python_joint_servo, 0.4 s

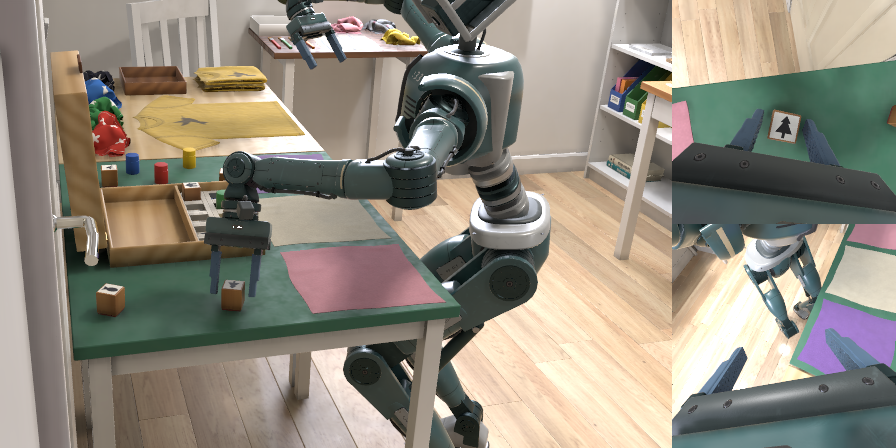R joints 128 44 -124 81 -28 112 -120, 389 -245 1009, -60 29 -74, 42 91 1, 110. L joints 115 91 -122 102 -119 92 111, 345 602 796, -7 47 -88, 99 16 0, 56. Torso joints 249. Base. Camera -80 1869 1525, 18 -90 -41, -97 -22 6
right.servo_j([2.231, 0.767, -2.163, 1.408, -0.480, 1.962, -2.087])
right.gripper.move(0.110)
left.servo_j([2.004, 1.594, -2.136, 1.773, -2.070, 1.612, 1.936])
left.gripper.move(0.056)
torso.move(0.249)
base.move(0.000, 0.000, 0.000)

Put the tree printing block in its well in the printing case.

left.servo_j([1.994, 1.591, -2.142, 1.770, -2.071, 1.597, 1.942])
left.gripper.move(0.053)
